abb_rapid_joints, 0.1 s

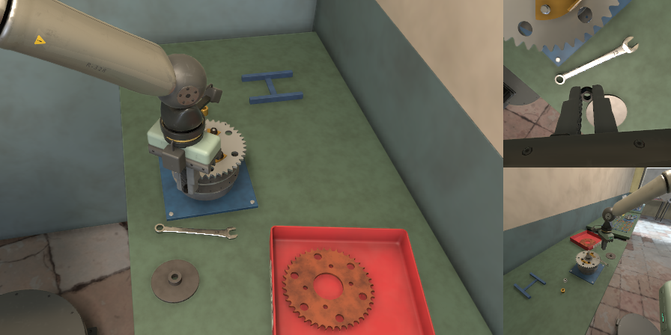R joints 45 34 44 105 -29 53 -42, 527 -102 135, 0 0 -100, 80 -60 0, 11. Torso joints 536. Camera 487 -669 777, 18 66 -73, 97 -22 4
MoveAbsJ [45.3,33.6,44.2,104.9,-28.8,53.4,-41.7], vmax, fine, tool0;
g_MoveTo 11.0;
Set_torso [535.8];

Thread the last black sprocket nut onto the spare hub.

MoveAbsJ [47.0,35.2,50.6,103.8,-32.3,56.8,-60.4], vmax, fine, tool0;
g_MoveTo 0.5;
